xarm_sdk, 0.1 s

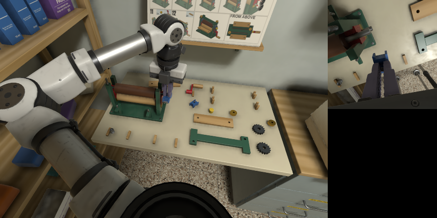R 668 79 192, -1 0 -100, -15 -99 0, 7. Base. Head 10 50. Camera 246 14 604, 64 12 -76, 18 -98 0
arm.set_servo_cartesian([668.3, 78.8, 192.1, 179.8, 0.6, -8.5])
arm.set_gripper_position(50)
base.move(0.0, 0.0, 0.0)
head.move(10.5, 49.8)

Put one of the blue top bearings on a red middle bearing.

arm.set_servo_cartesian([707.9, 106.4, 221.1, 179.8, 0.6, -3.5])
arm.set_gripper_position(2)
base.move(-0.2, 0.1, 0.0)
head.move(10.4, 49.7)
